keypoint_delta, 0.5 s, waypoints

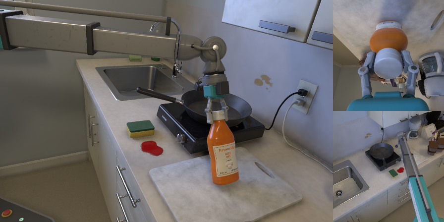R 178 319 601, 18 91 -37, 90 0 44, 39. Camera 1408, 4 45 89, 100 -9 0

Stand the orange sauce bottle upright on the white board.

R512497476512489482504489478
